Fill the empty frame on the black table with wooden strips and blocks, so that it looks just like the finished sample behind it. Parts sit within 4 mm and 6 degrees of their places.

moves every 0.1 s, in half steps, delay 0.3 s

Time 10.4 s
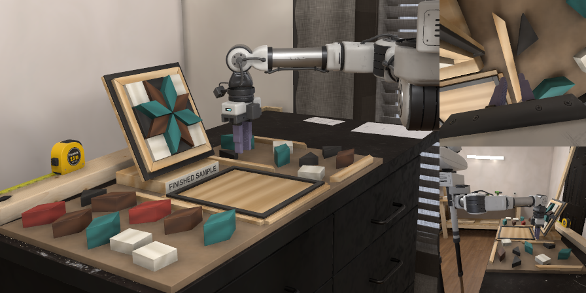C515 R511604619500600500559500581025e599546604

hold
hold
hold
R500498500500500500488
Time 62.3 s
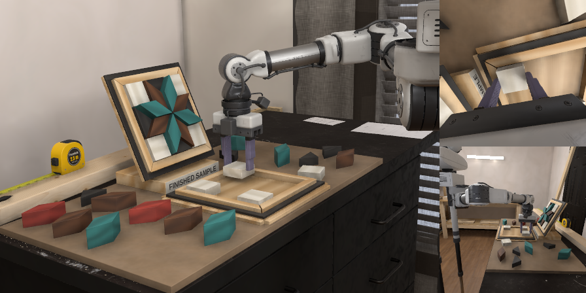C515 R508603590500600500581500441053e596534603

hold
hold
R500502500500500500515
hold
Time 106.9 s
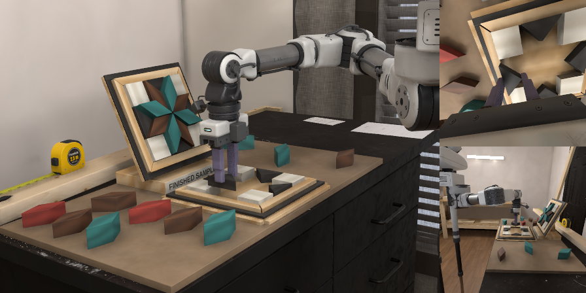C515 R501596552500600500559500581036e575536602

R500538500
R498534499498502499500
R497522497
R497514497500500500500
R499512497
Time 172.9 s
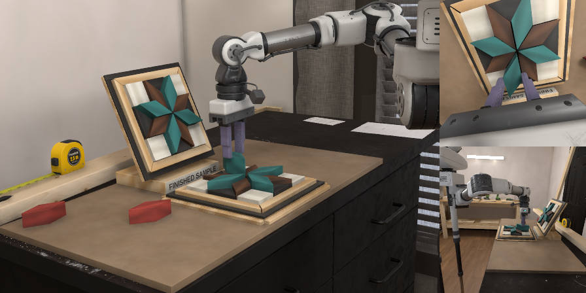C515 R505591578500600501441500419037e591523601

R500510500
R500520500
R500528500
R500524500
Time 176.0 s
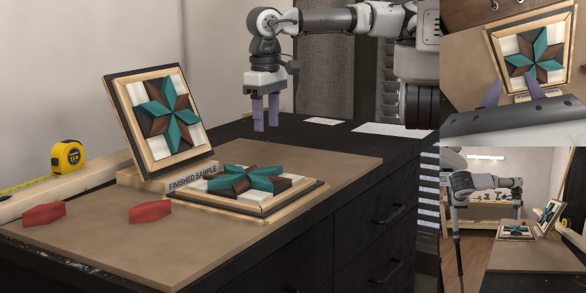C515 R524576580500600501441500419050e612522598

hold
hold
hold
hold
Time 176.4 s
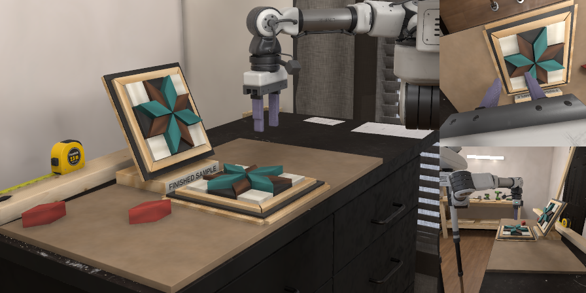C515 R524576580500600501441500419050e612522598

hold
hold
hold
hold
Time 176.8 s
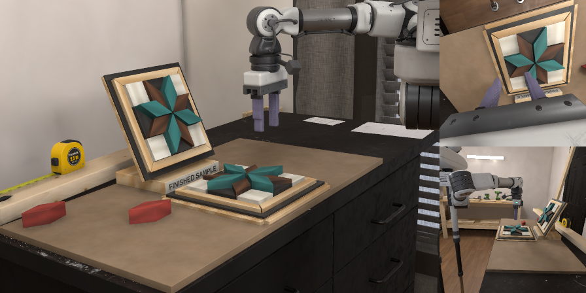C515 R524576580500600501441500419050e612522598

done
